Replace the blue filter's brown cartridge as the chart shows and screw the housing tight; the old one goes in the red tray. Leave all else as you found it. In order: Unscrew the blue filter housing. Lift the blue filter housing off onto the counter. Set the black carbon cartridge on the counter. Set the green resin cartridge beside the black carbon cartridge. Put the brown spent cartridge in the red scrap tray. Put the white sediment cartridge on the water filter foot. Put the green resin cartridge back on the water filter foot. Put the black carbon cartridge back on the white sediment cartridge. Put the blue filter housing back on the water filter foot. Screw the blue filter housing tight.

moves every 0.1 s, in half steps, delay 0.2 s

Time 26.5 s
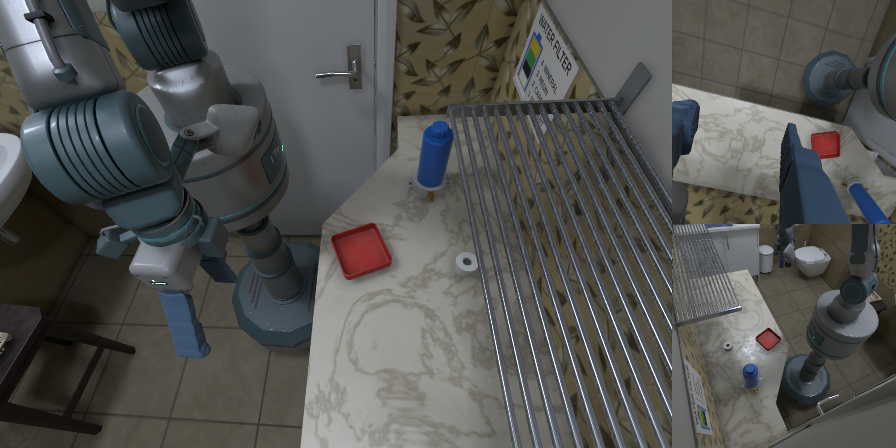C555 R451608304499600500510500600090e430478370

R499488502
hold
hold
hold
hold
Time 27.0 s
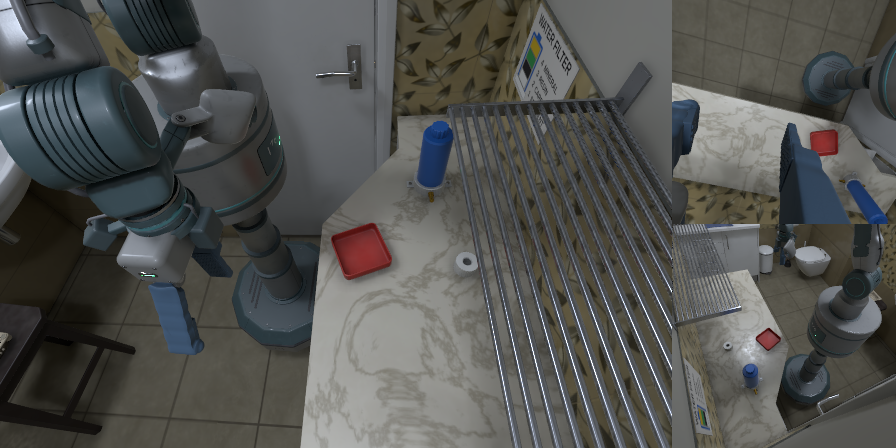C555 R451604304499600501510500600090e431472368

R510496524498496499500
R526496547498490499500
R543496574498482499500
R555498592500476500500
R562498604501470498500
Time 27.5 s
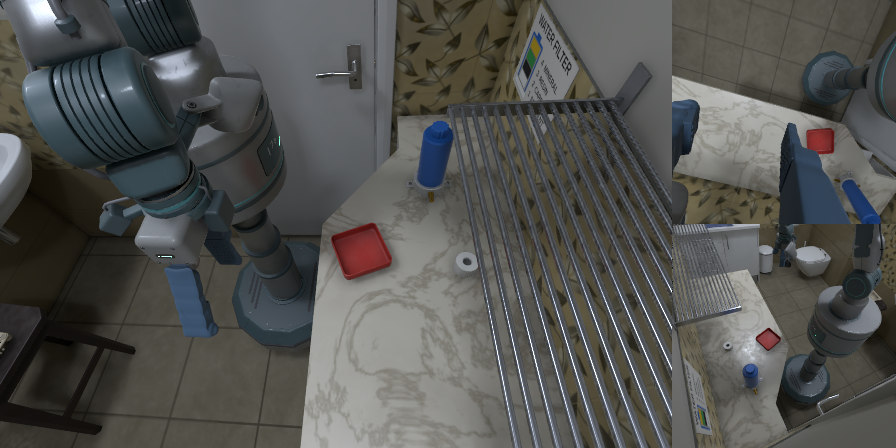C555 R455603310500600500505500600090e431471372

R564498608501470498500
R565500609501476498500
R566502607501484498500
R570510605503508500500
R574516600503534500500
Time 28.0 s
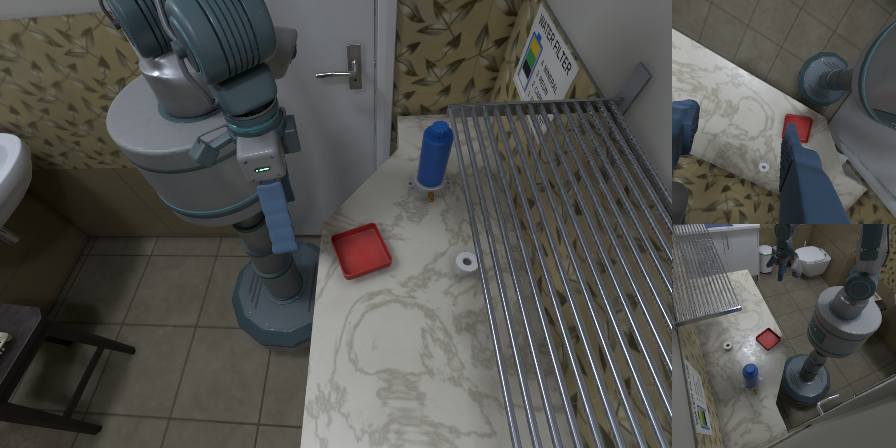C555 R473604337500600499481501598090e436466386

R579522597502552497500
R580526595502564497500
R581526593502570497500
R584526593502570497500
R585526591502570497500
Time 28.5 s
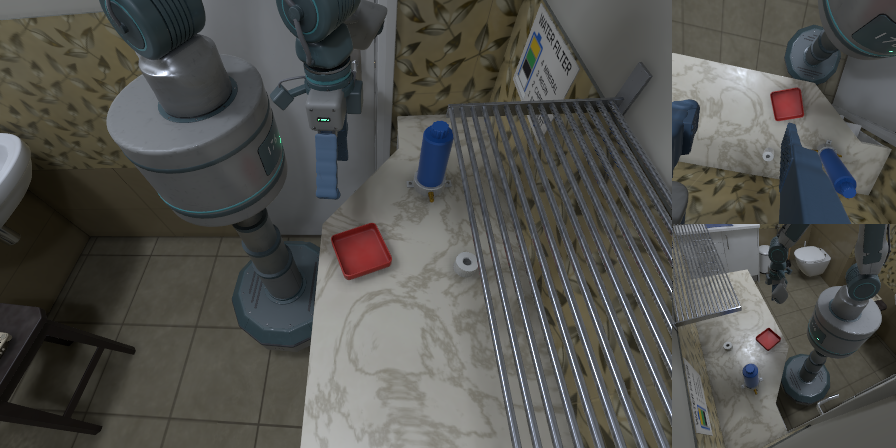C555 R494609363499600499521502598090e446467393

R586526590502574497500
R589526586502576497500
R590526585502578497500
R591528583502584497500
R592528581502588497500
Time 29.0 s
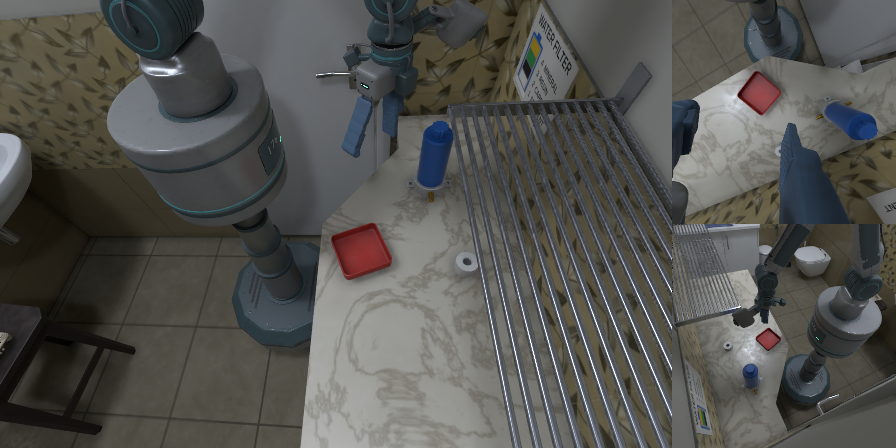C555 R518617386499600499578502563090e464473399

R593528580502592497500
R594528578502596497500
R592530574500600497500
R586528570500598497500
R568522557501582498500
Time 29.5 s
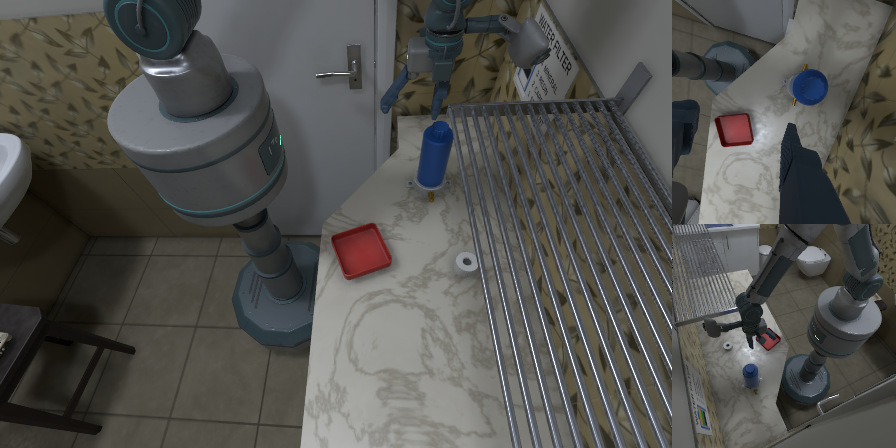C555 R543625406499600500599501483090e482485409

R544516538501558498500
R522508518501530498500
R507500505501510498500
hold
hold
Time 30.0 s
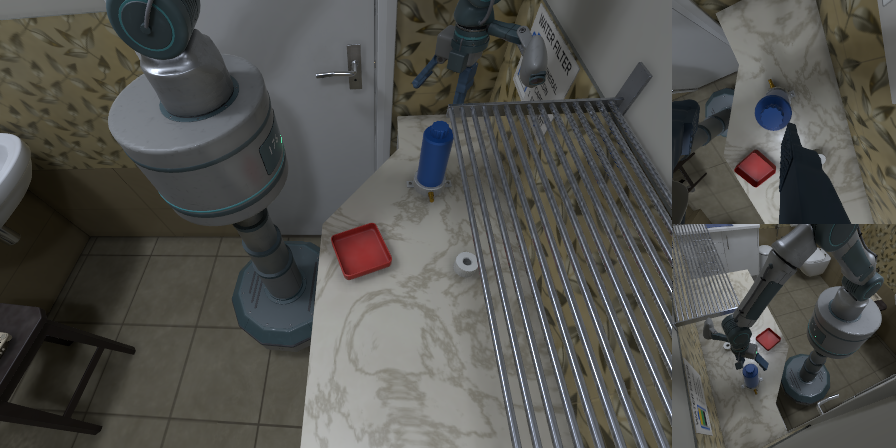C555 R557630417499600500575500434090e492495415

hold
hold
R497496498
hold
R496496499
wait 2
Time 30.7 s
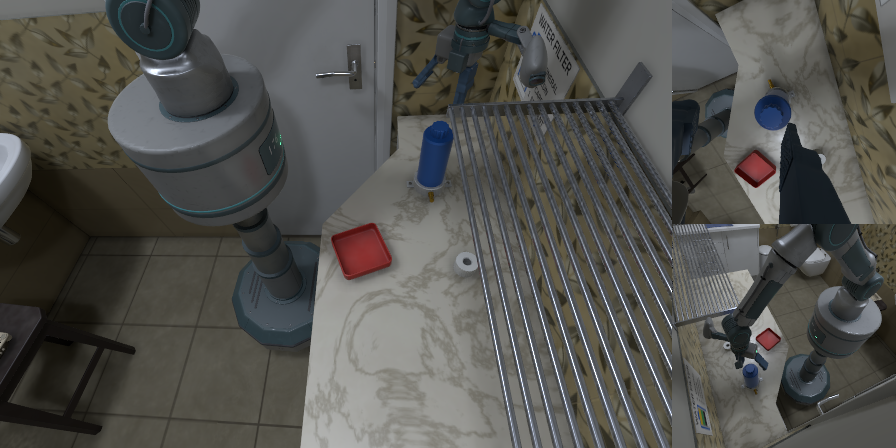C555 R557630417500600500575500434090e492494415

hold
R496524495500502500484
R499550492500502500468
R500566490500502500500
R501566491
R496554495
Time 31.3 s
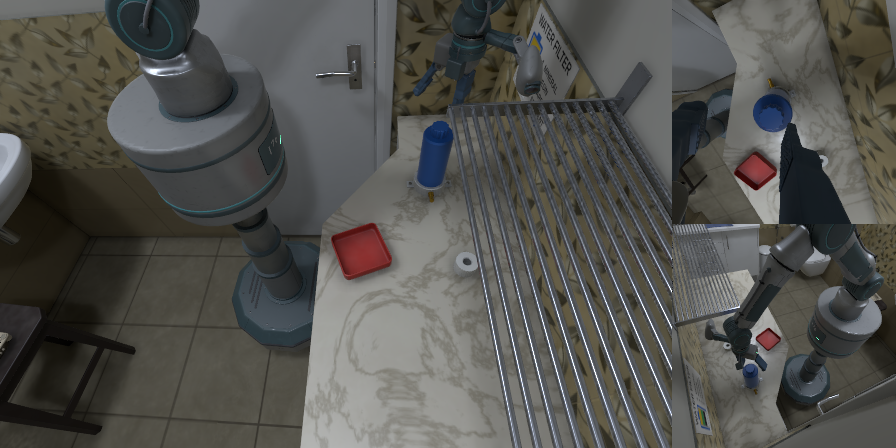C555 R556635416500600500574500433074e495498415

R496538499500500497494
R493524503
R492514504
R495506504
hold
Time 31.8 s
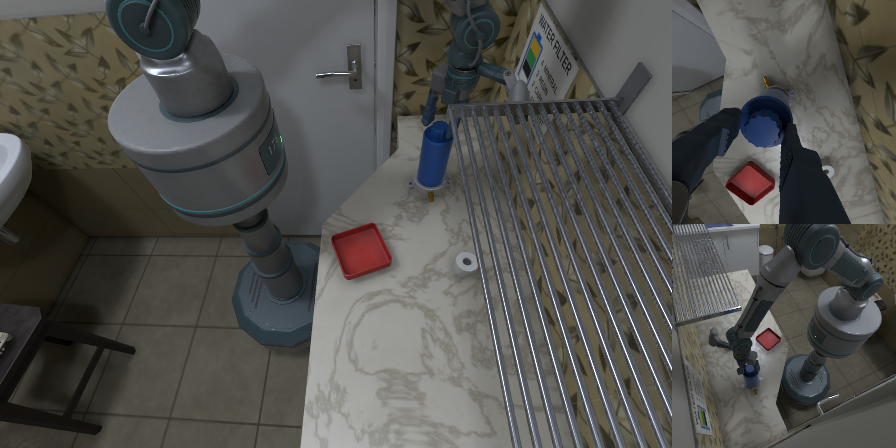C555 R556649415500600500574500433052e501506415

hold
R498496499500500500460
R496496499500500500460
R497498500500500500460
R498498499500500500460
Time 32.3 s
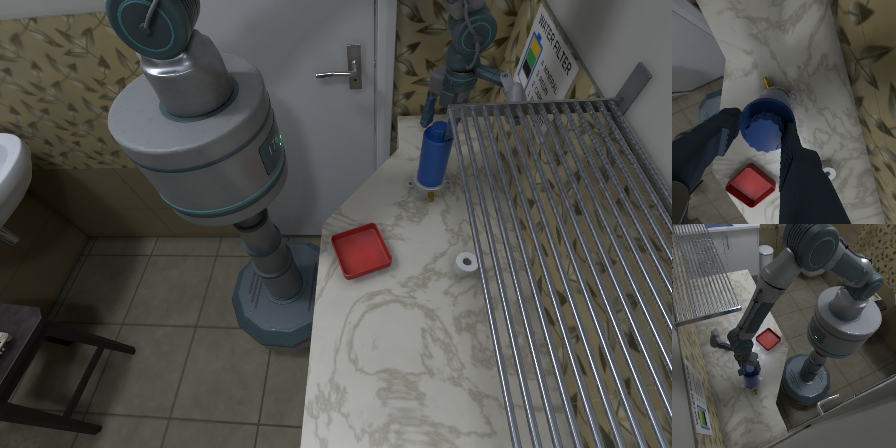C555 R556650416500600500574499433052e501506415

R500498497500498500490
R500498497500498500490
R500498497500500500490
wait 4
R502498504500464500500
R506498509500428500500
R504498515500400500500
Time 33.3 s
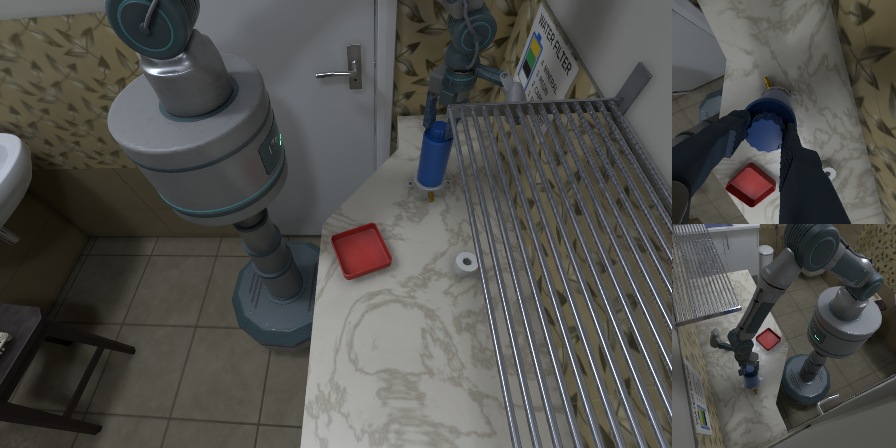C555 R556650416500600500574499433042e501506415

R502498518500388500500
R499498519500382500500
R495498518500382500500
R490498518500382500500
R487498515498382499500
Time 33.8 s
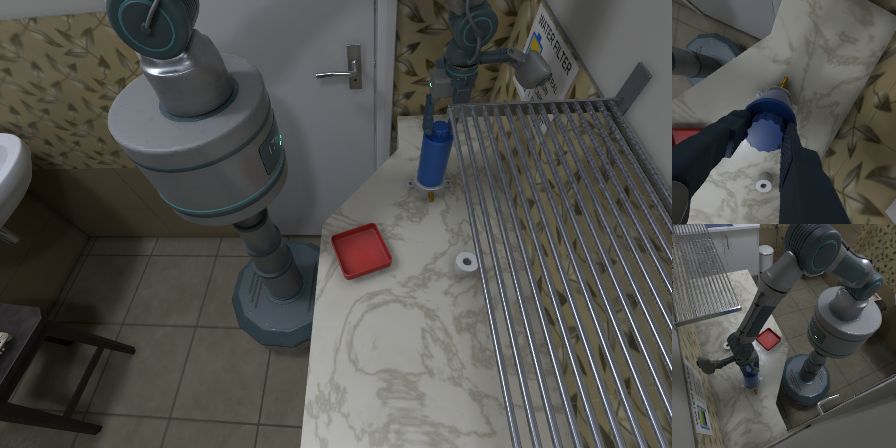C555 R557650421500600500599500515042e502507418

R482498512498384499500
R480498508500384500500
R479498502499386502500
R478498500497386500500
R479498495497386500500
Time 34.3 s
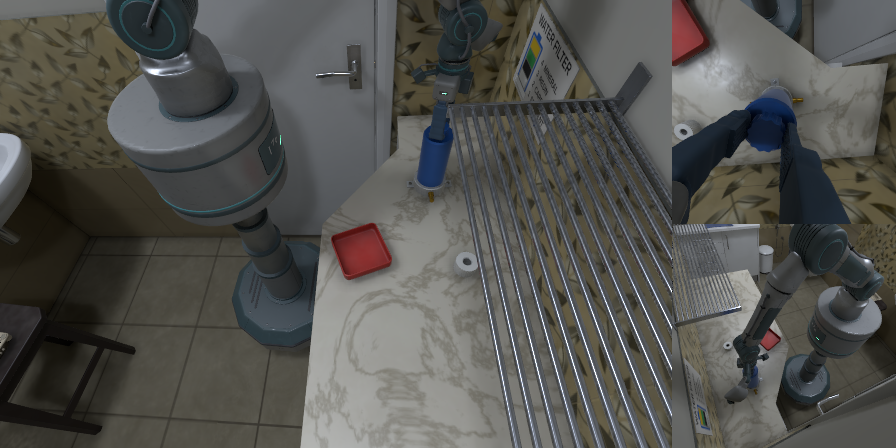C555 R553650425501600500531500595042e500505420

R480498491497388500500
R482498487497388500500
R484498484496390499500
R489498480496390499500
R492498480497390498500
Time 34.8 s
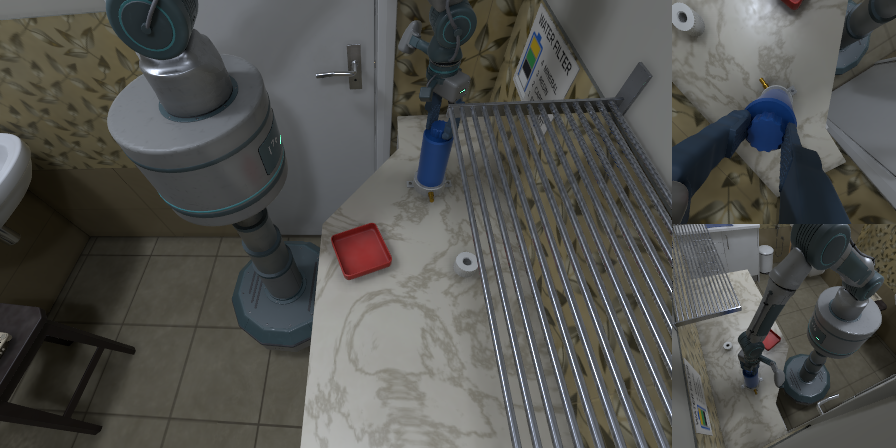C555 R548649424500600501432499574042e499503419

R496498478497392498500
R500498478495392497500
R505498479496392495500
R508498481498394496500
R509498484498404496500
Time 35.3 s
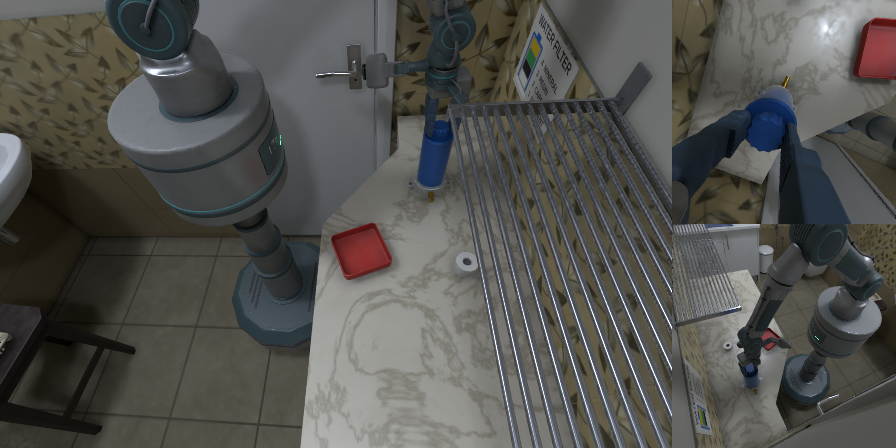C555 R546649419499600501402499480042e498502416

R509498487498420496500
R505498493500454497500
R501498496500484497500
R498498499
R498498499
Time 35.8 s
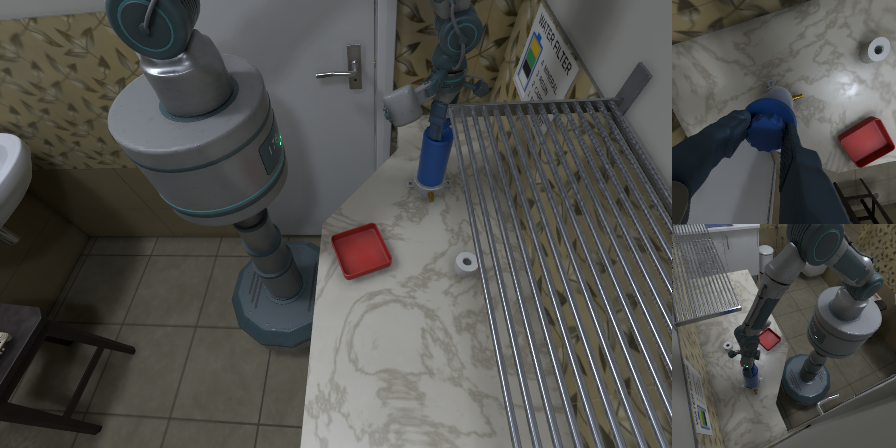C555 R549649415499600500444499417042e499503414

R498498499501502498513
hold
hold
hold
R496498499500506500500
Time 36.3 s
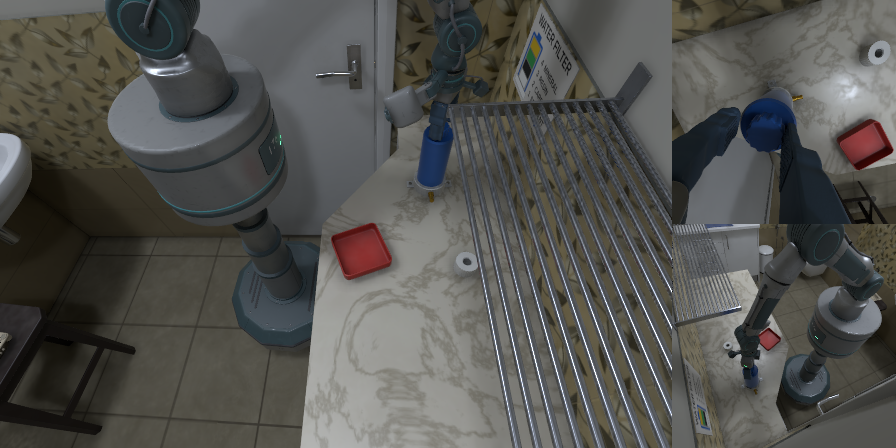C555 R549649415500600500445500417055e499503414

R489498502500534500500
R482498505500566500500
R480496511500588500500
R486496517501602498500
R490498522501608498500
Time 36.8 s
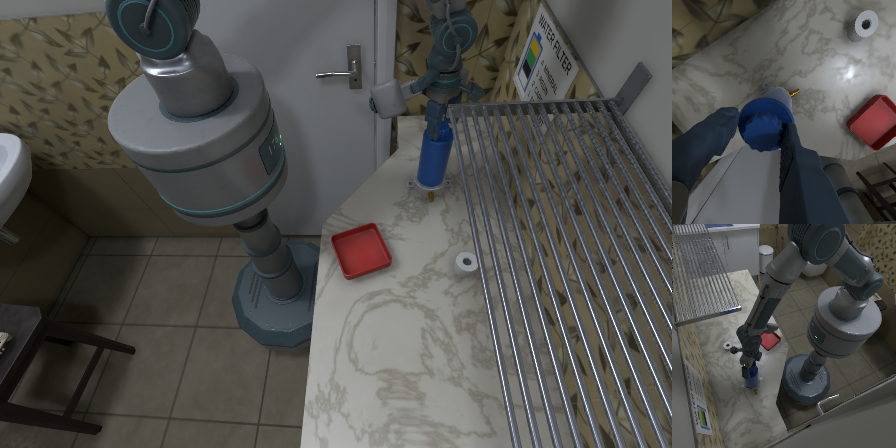C555 R547649416500600500420500440055e498502415

R494500523502608501500
R501498523502608501500
R504498522503608500500
R508498520503608500500
R512498518503610500500
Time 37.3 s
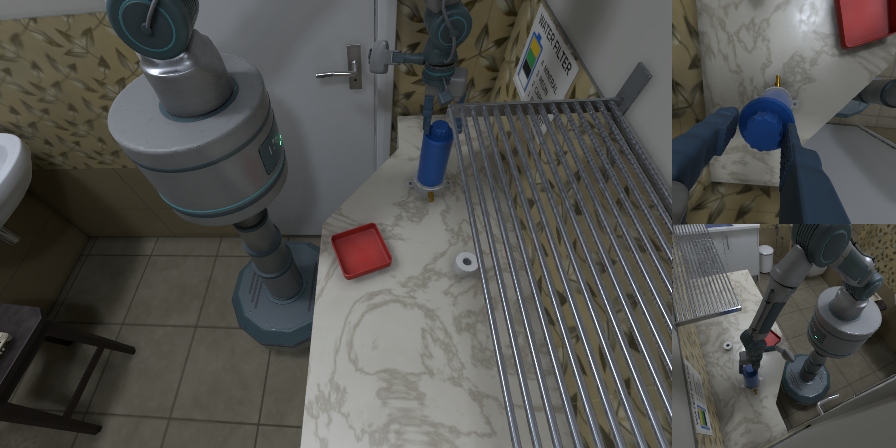C555 R546649421500600499403501525055e498502419

R519496515501610498500
R519496511501612498500
R521498505503612500500
R523498499503612500500
R523498494501614498500
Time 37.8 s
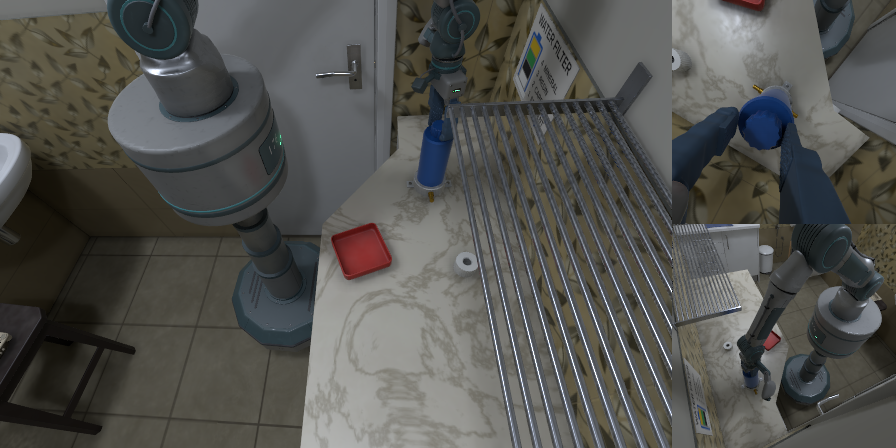C555 R550649426500600499483501598055e499504421

R521496490501616498500
R519496484501616498500
R515496479500618500500
R509498477500618500500
R506498475498618499500
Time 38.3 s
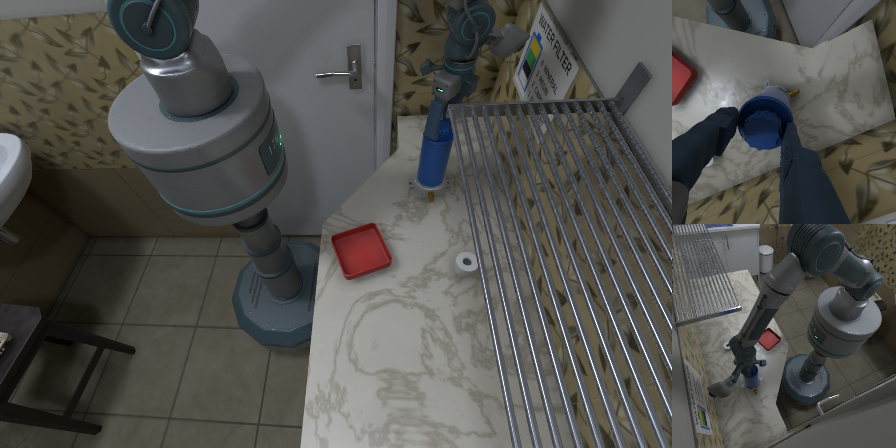C555 R557649424500600500579500562055e501506420

R499498473498618499500
R496498475498616499500
R492496477500604500500
R488496482500584500500
R489498492500548500500
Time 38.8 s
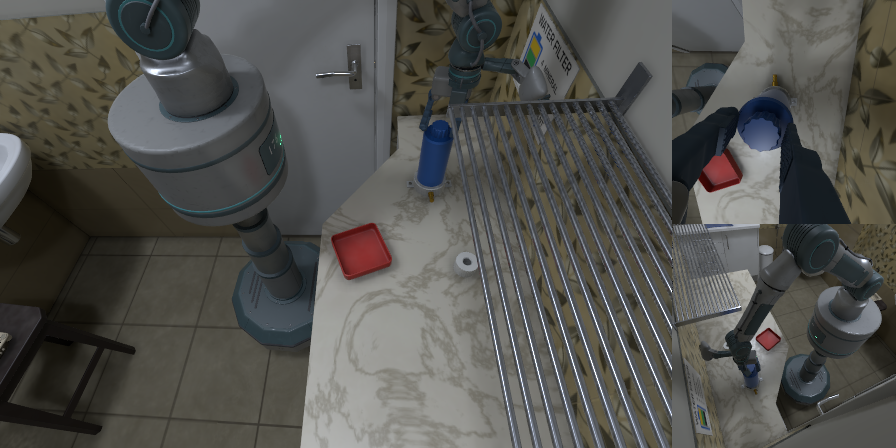C555 R558649417500600500591500458055e502507416

R489498502498516499460
R494498505498502499460
R496498502500498500460
hold
hold
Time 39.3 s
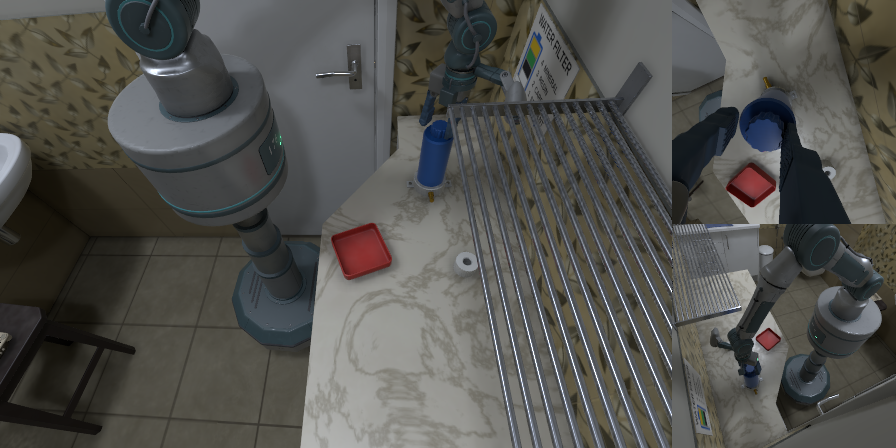C555 R556649416501600500574499432055e501506415

hold
hold
R497496500500500500460
R500496500500500500490
R500496500500500500490
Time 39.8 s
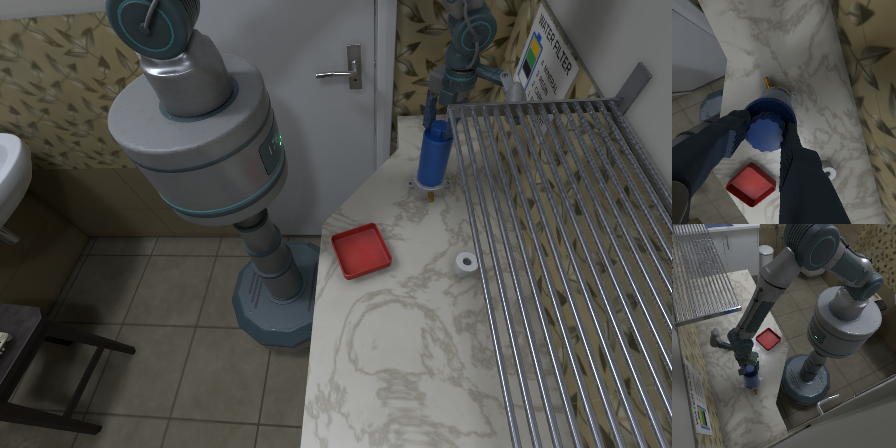C555 R555649416500600500574500433042e501506415

R500496500500494500490
R504496505500466500500
R506496509498432499500
R506496516498404499500
R503496519498390499500
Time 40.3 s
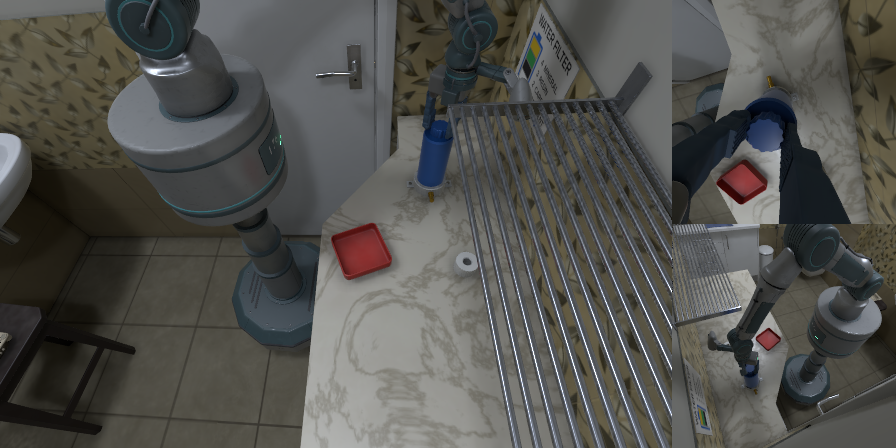C555 R556649417500600500585500447042e501506415

R498496520500384500500
R495496521501382498500
R489496519501382498500
R486496517500384500500
R482496512500384500500
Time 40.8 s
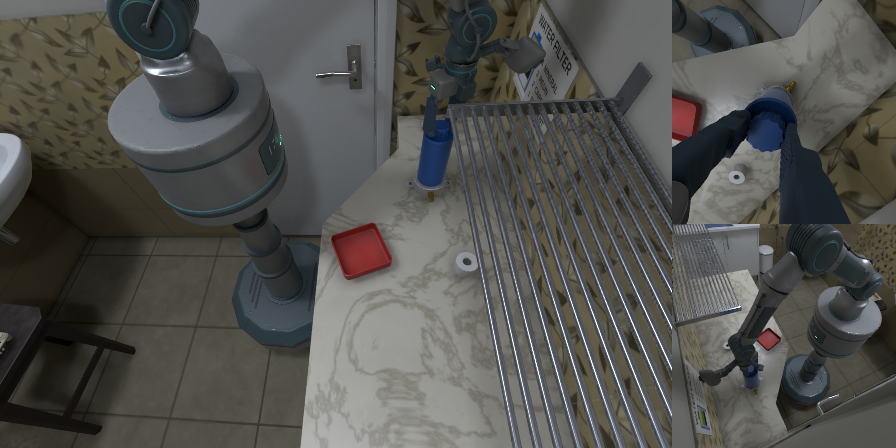C555 R556649422500600499588500547042e501507418

R479496510500384500500
R478496504500386500500
R478496500500386500500
R479496495499388502500
R480496491499388502500
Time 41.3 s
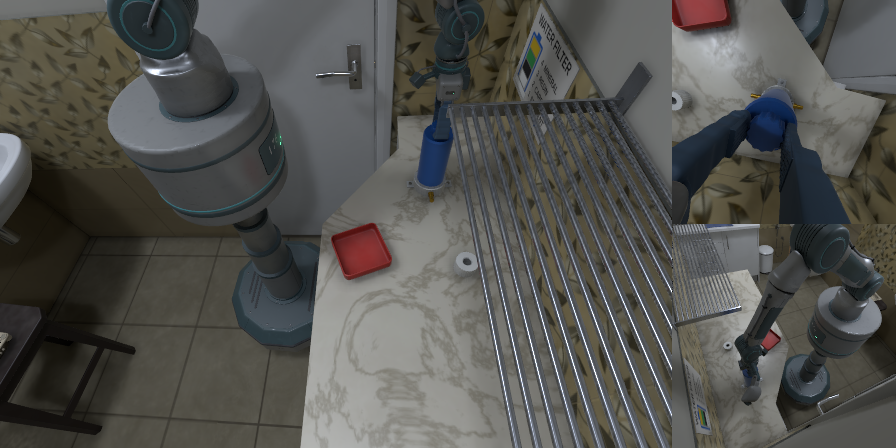C555 R552649425501600500499500600042e500504420

R482496487499388502500
R484496484497390500500
R488496482497392500500
R490496479496392499500
R496496478496390499500
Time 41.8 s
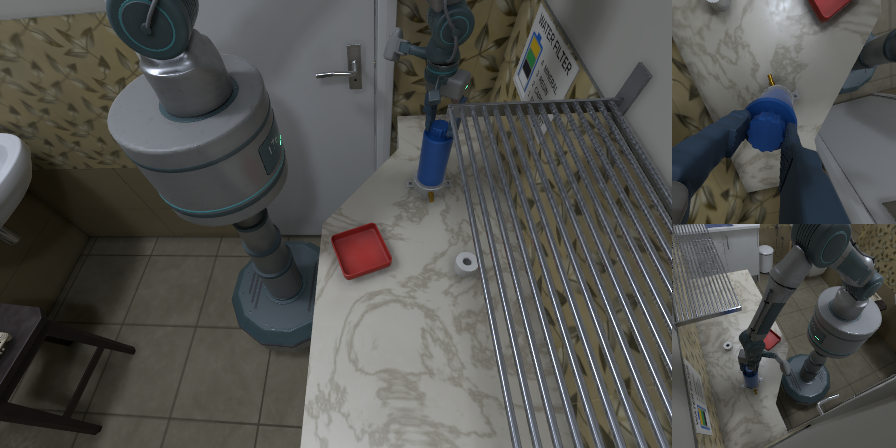C555 R547649422501600501413500550042e498502419

R499496477496390499500
R503496478497392498500
R507496480497394498500
R510496482496404495500
R509496487498420496500
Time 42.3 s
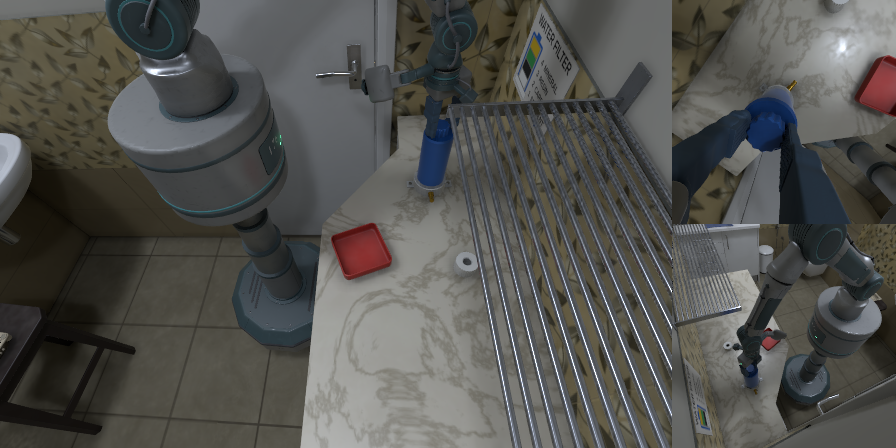C555 R547649417499600501413500452042e498502415

R506496492498454496500
R502496497498484496500
hold
hold
R498498499501502498513
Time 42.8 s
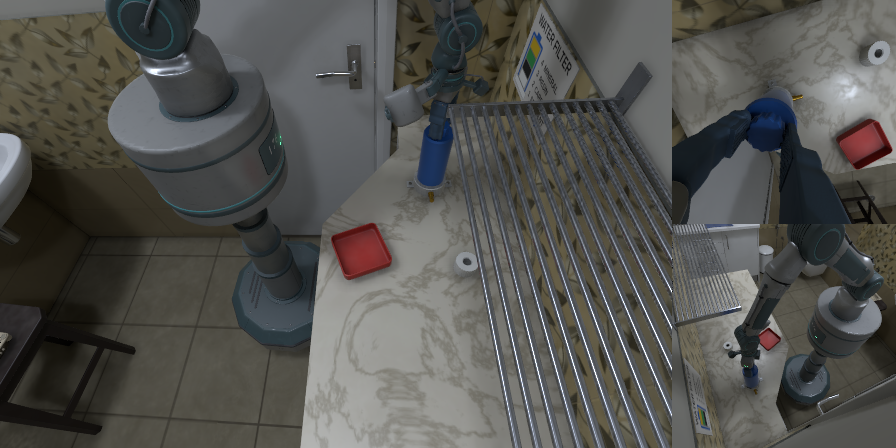C555 R549649415500600499445499416042e499503415

hold
hold
hold
R498496499
hold
R493498500500518500500
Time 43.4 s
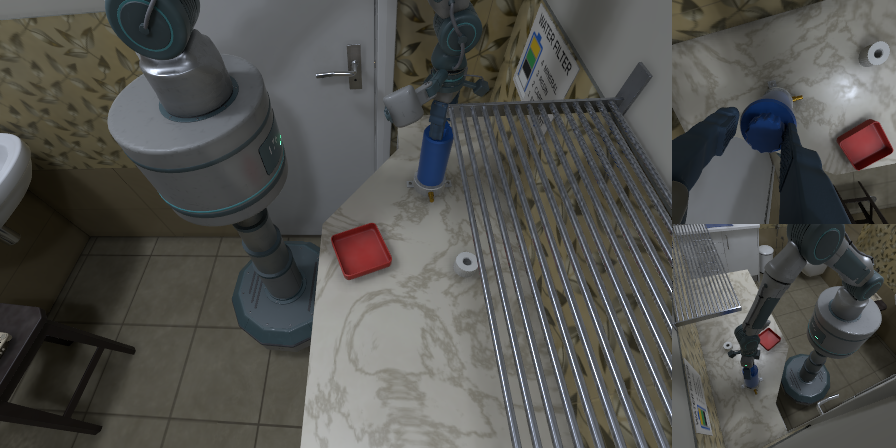C555 R549649415500600500445500417055e499503414

R484498501500550500500
R480498508500578500500
R482498515500598500500
R488498521502606501500
R491498523503608500500
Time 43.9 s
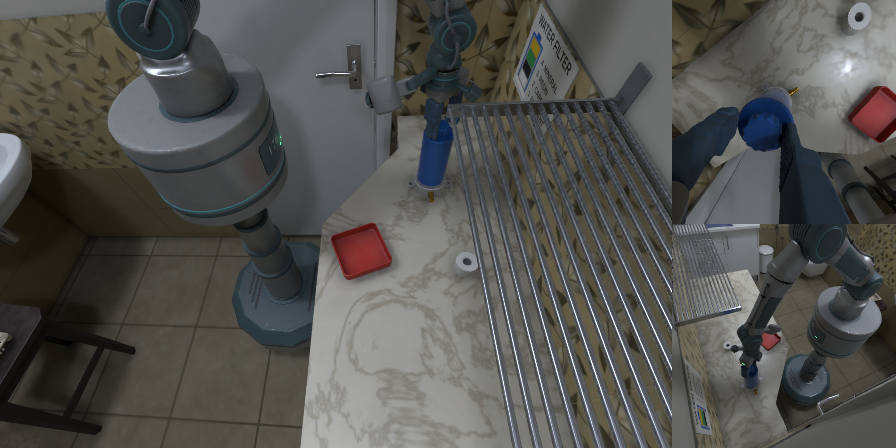C555 R546649416500600499415500447055e498502415

R497498522501608498500
R501498523502608501500
R507498522502608501500
R511498520503610500500
R516496516501610498500
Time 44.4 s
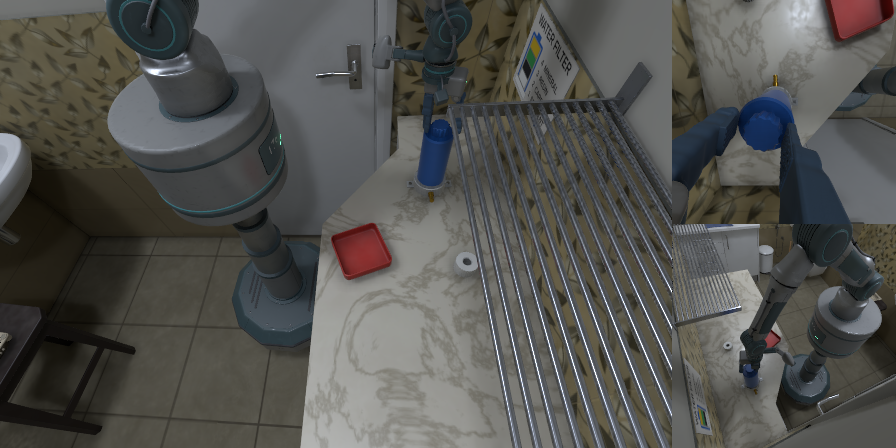C555 R546649422500600499410500544055e498501419

R518496513501610498500
R520498509501612498500
R522498503501612498500
R522498496501614498500
R521496490501616498500
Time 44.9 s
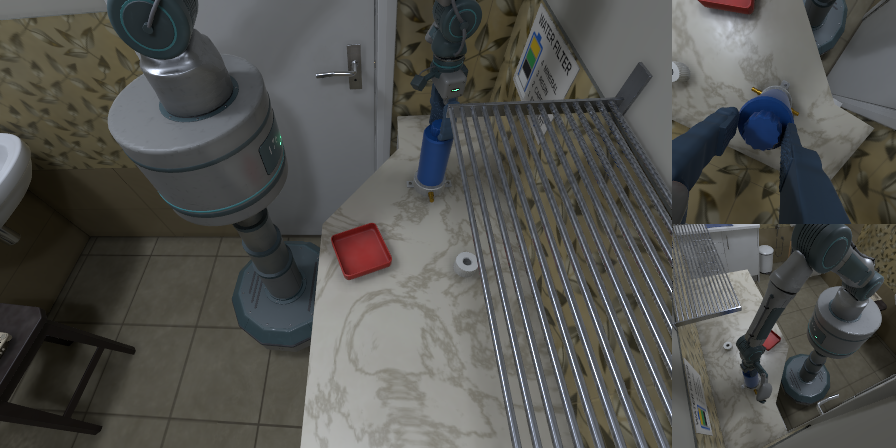C555 R551649426500600499493501600055e499504421

R522496486501616498500
R517496483501616498500
R512498479501616498500
R507498476501618498500
R502498472498618499500
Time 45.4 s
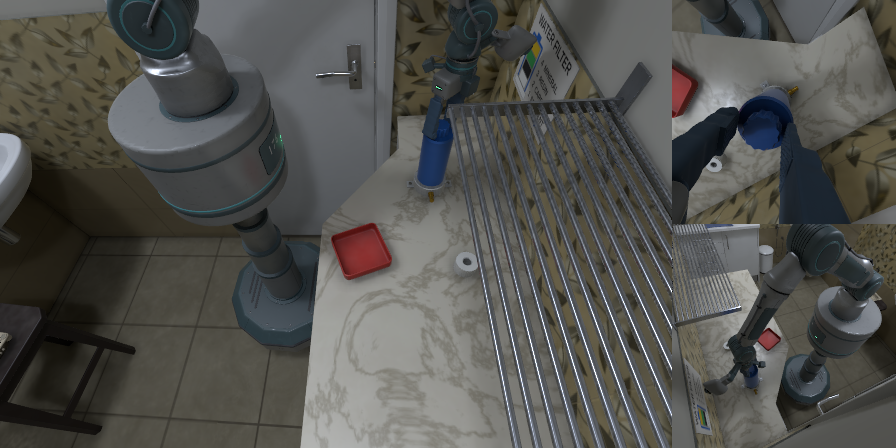C555 R557649423500600500585500552055e501506419

R498496472498618499500
R493498475500610500500
R489498480500598500500
R489498488500568500500
R490496498500530500500
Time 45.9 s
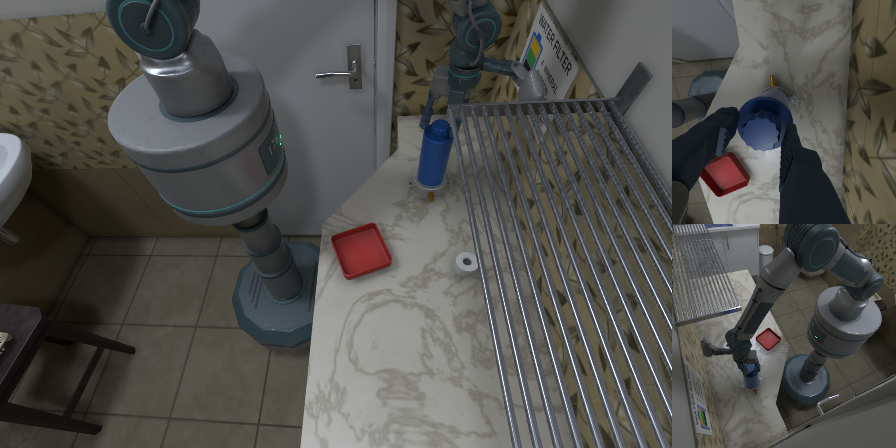C555 R557649416500600500587500450055e501506415

R490496503499506502460
R495498504497498500460
R497498500498498499460
R498498499500500500460
R498498499500500500490
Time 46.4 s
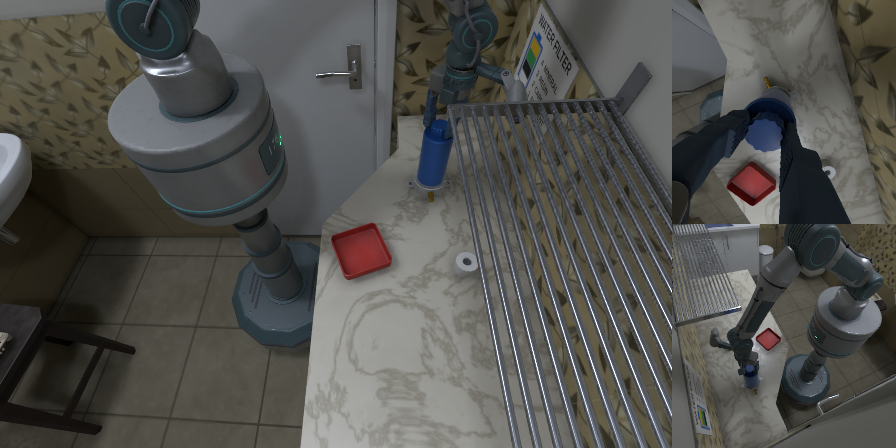C555 R556649416500600499574500433043e501506415

R498498499500500500490
R500498503500480500490
R504498508500446500500
R505498513500416500500
R505498518500396500500
R501498520500386500500
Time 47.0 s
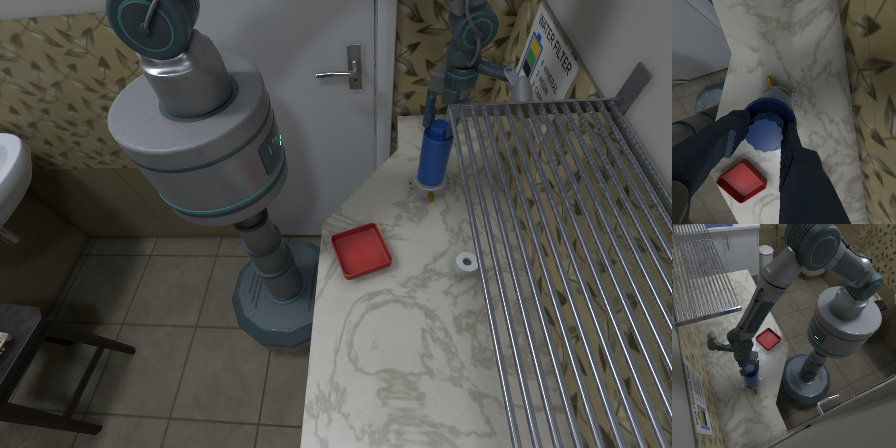C555 R556649417500600499585500447043e501506416

R495498521500384500500
R492498519500384500500
R487498518500384500500
R484498513500384500500
R480498511500384500500
